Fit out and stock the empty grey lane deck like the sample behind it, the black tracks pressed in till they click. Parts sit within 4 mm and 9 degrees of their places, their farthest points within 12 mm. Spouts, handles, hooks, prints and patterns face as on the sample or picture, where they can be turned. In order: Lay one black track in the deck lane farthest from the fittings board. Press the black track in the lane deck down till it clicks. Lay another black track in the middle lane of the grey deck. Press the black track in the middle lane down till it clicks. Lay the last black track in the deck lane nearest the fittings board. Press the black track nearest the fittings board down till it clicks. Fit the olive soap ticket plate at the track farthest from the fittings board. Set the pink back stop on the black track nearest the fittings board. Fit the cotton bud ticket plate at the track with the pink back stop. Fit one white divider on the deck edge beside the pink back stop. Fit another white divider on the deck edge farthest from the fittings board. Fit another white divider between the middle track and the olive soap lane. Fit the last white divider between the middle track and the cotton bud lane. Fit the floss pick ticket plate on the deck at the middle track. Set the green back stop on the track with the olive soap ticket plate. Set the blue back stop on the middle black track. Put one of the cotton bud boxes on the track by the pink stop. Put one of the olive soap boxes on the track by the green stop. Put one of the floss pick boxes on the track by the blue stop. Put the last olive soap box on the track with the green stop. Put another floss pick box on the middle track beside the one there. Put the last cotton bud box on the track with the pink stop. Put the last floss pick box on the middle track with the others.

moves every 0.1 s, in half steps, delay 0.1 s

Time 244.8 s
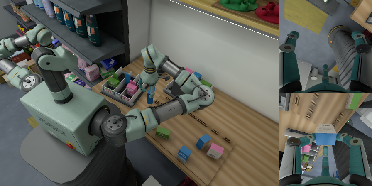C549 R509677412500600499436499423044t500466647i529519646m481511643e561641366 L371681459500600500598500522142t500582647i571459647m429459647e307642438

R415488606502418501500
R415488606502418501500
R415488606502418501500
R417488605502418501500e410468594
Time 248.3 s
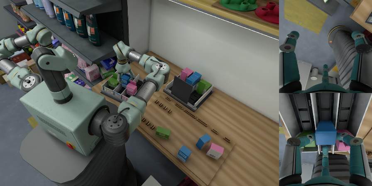C549 R473705460501600500547499412045t500466647i531518646m481511643e523647410 L371681459500600500598500522142t500582647i571459647m429459647e307642438

hold
hold
Rt500508498i492492497
Rt500503499i497497499
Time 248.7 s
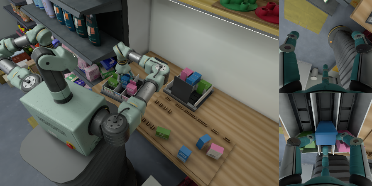C549 R473706460501600500547499412045t500466647i531518646m481511643e523648410 L371681459500600500598500522142t500582647i571459647m429459647e307642438

Rt500499500i501500500m499500500
Rt500498500i502500500m498501500
Rt500497500i503500500m497502500
Rt500496500i504501500m496503501
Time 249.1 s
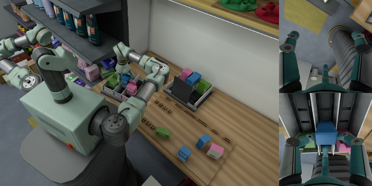C549 R473706460501600500547499412049t500464647i532520646m480511643e523648410 L371681459500600500598500522142t500582647i571459647m429459647e307642438

Rt500488500i511505500m483510503
Rt500482500i517509500m476514503
Rt500483500m476514502
Ri508505500
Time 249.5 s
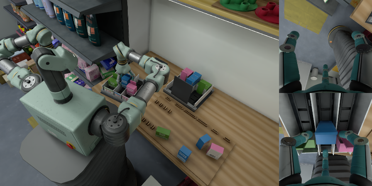C549 R473706460501600500547500412082t500449647i545526647m462522646e523648410 L371681459500600500598500522142t500582647i571459647m429459647e307642438

Rm492505500
Rt500499500
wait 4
R500494497
R500480497
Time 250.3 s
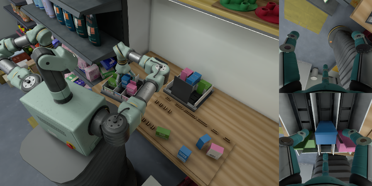C549 R473706460501600500547500412099t500442647i550529647m451529646e523648410 L371681459500600500598500522142t500582647i571459647m429459647e307642438

R501462496
R502436494
R508420483499500502500
R526428454495498503500
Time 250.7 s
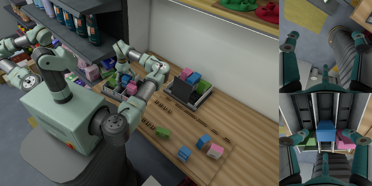C549 R473701460501600500547500412099t500442647i550529647m451529646e523645410 L371681459500600500598500522142t500582647i571459647m429459647e307642438

R548450421493496505500
R566478391491494505500
R573496379489494507500e593514425
R574504375488494506500e589520420
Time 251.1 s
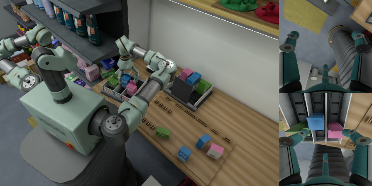C549 R479692450499600497549498413099t500442647i550529647m451529646e532639404 L371681459500600500598500522142t500582647i571459647m429459647e307642438

R574506375487494507500
R573506376486494504500
R573506376488494506500
R573508376488492506500
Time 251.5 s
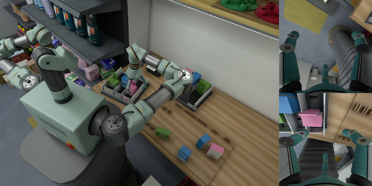C549 R491693429496599491552494415099t500442647i550529647m451529646e547642389 L371681459500600500598500522142t500582647i571459647m429459647e307642438

R573506376487492507500
R573506376487492507500
R573506376487494507500
R573506376488494506500
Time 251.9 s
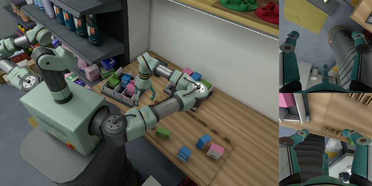C549 R503695409492598484556490417099t500442647i550529647m451529646e559643371 L371681459500600500598500522142t500582647i571459647m429459647e307642438

R573506376486494504500
R573506376486494504500
R573508376488494506500
R571508378488494506500
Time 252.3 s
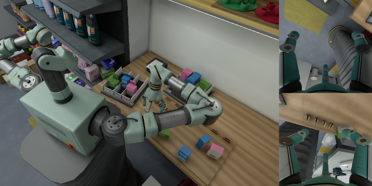C549 R515696388490597476559487420099t500442647i550529647m451529646e566643348 L371681459500600500598500522142t500582647i571459647m429459647e307642438

R568512383488492506500
R553530407
R535552436493496502500
R518558468
